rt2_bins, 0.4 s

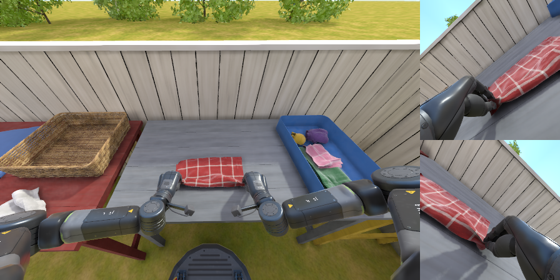R 397 -159 808, 44 2 -90, 90 4 44, 0, tips 14 46 123, 22 52 126, 4 47 124, -13 47 121, -28 49 109. L 399 139 810, 44 -3 -90, -90 5 -44, 0, tips 16 -43 125, 21 -56 127, 2 -48 125, -13 -47 121, -28 -49 110. Base. Head 0 43. Camera 95 0 1383, 70 0 -71, 0 -100 0

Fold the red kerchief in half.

0 117 128 127 128 104 128 255 128 128 128 128 128 128 128 128 128 128 128 128 128 128 128 116 129 127 126 103 128 255 128 128 128 128 128 128 128 128 128 128 128 128 128 128 128 128 128 128 128 128
